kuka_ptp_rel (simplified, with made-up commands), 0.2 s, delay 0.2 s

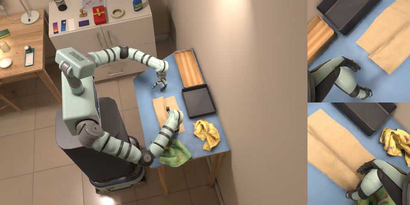R joints 55 38 -49 85 106 -116 91, 461 -141 40, -67 10 -74, 74 -2 -67, 58, tips 13 6 105, 18 73 106, 3 80 105. L joints 54 43 -49 86 108 -115 86, 458 176 42, -67 -6 -74, -74 2 67, 60, tips 13 -4 104, 18 -75 106, 3 -79 105. Torso joints 283. Base. Camera 356 -901 1616, 3 53 -85, 98 -20 -9

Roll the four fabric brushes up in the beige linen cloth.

R: PTP_REL {A1 -1.12, A2 1.16, A3 0.67, A4 4.46, A5 -3.74, A6 1.99, A7 1.44}
R: GRIP(66.4)
R: SET_middle({middle_x -0.7, middle_y -1.0, middle_z 0.1})
L: PTP_REL {A1 -0.39, A2 0.08, A3 0.52, A4 3.86, A5 -3.91, A6 2.15, A7 2.00}
L: GRIP(76.1)
